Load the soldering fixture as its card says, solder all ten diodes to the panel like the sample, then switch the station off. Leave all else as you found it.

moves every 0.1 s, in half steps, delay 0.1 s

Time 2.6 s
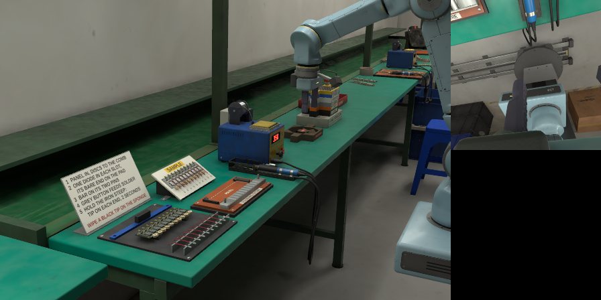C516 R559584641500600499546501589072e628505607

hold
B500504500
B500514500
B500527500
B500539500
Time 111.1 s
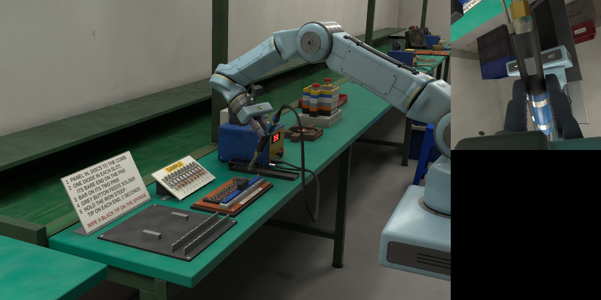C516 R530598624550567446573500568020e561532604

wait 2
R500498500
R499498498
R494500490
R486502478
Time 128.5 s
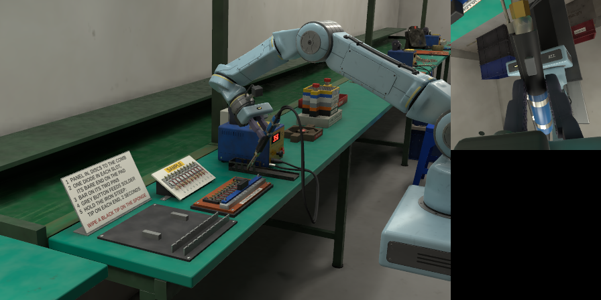C516 R529598624551567446573500568020e561531604

R499500498
hold
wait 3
R495500489
R487500472
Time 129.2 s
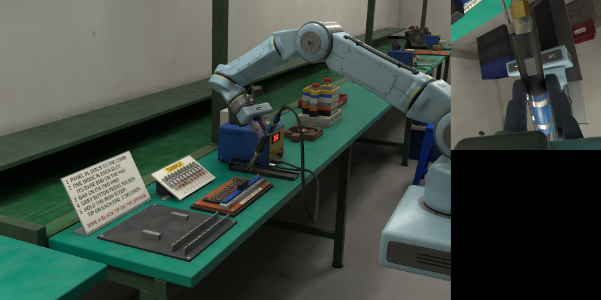C516 R529598623551567446573500568020e561532603

R474502450
R465504432
R463504426
R464504428
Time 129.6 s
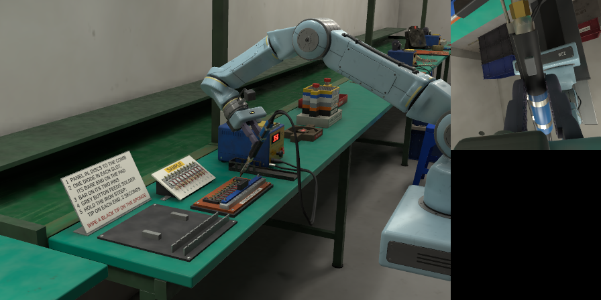C516 R523599611551567446573500568020e558530598

R473508449
R484512470
R495510489
hold
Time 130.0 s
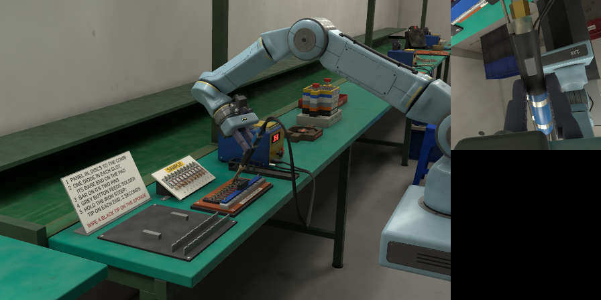C516 R518601602551567446573500568020e554529592

R500498500
hold
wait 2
R500504500
R500506500
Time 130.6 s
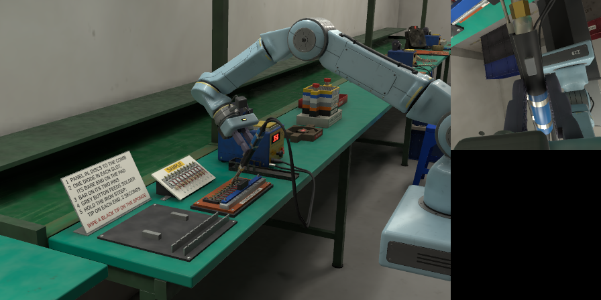C516 R518601602551567446573500568020e554529592

R502506499
R502504499
hold
hold
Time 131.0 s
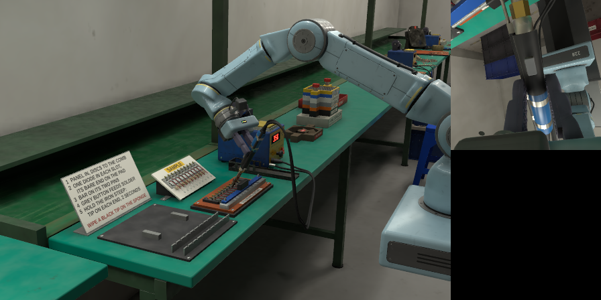C516 R518602602551567446573500568020e554530593

hold
hold
hold
R500500500
hold
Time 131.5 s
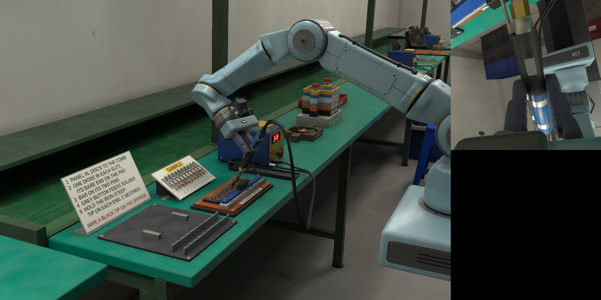C516 R518602602551567446573500568020e554530593

hold
hold
hold
hold
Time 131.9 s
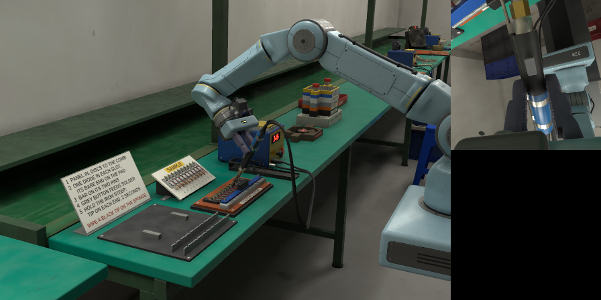C516 R518603602551567446573500568020e554530593

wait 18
R500490500
R501480502
R508478514
R516484530
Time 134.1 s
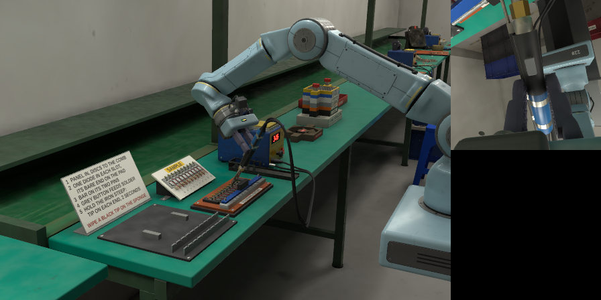C516 R518601602551567446573500568020e554529592

R527492551
R535496568
R537496571
R534496566
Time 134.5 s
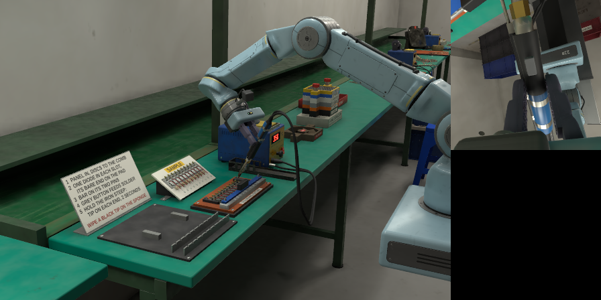C516 R525598614551567446573500568020e559530600

R525498548
R516500530
R507500512
hold
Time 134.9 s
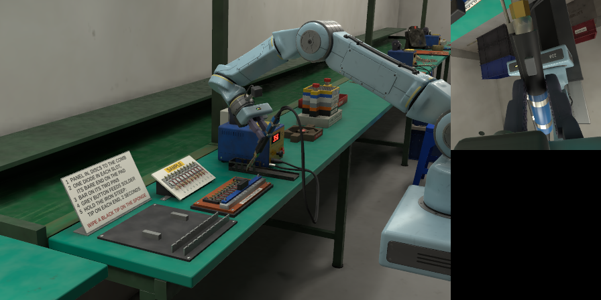C516 R529598623551567446573500568020e561531603

hold
hold
hold
R503502505502498503500
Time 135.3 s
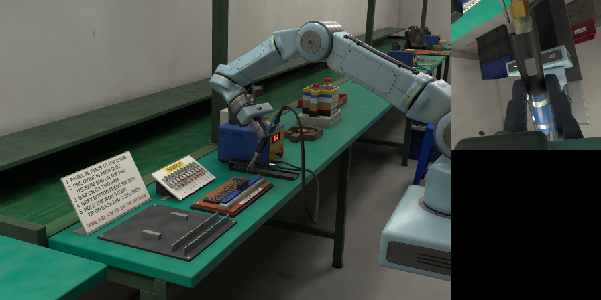C516 R530598624551567446573500568020e561531604

R505504511507496507500
R509508522512494516500
R512514530517490523500
R514516534520490525500
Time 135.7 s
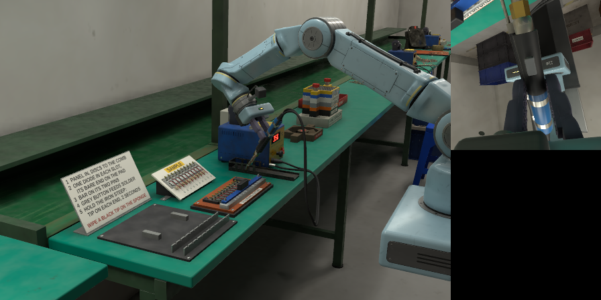C516 R531600627546575452570502571020e564526603

R512518535521490527500
R513520536522488528500
R513524536521488529500
R513526536521490529500
